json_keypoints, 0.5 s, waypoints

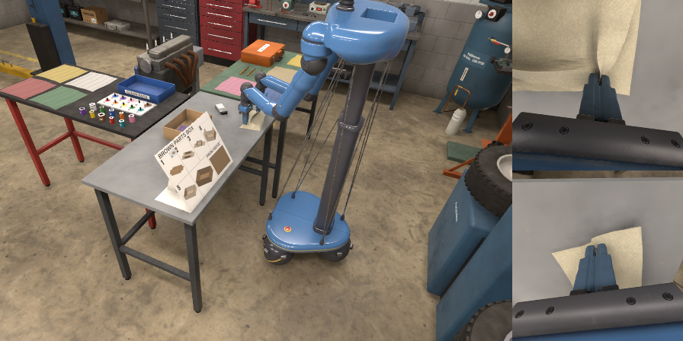R 492 -219 20, 0 -1 -100, -98 -18 0, 3. L 499 -35 19, 0 0 -100, 3 100 0, 3. Base. Camera -237 1626 1093, 28 -73 -62, -91 -40 6
{"right": {"points": [491.6, -218.7, 140.1, 502.9, -217.3, 20.0, 480.4, -221.5, 20.1]}, "left": {"points": [499.0, -34.1, 139.4, 499.4, -23.1, 19.4, 498.8, -46.1, 19.5]}, "base": [0.0, 0.0, 0.000]}

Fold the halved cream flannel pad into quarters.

{"right": {"points": [511.8, -214.5, 140.8, 543.2, -209.3, 20.8, 480.3, -221.1, 20.8]}, "left": {"points": [499.0, -16.7, 139.9, 499.8, 13.8, 19.8, 498.2, -48.2, 20.0]}, "base": [0.0, 0.1, 0.000]}
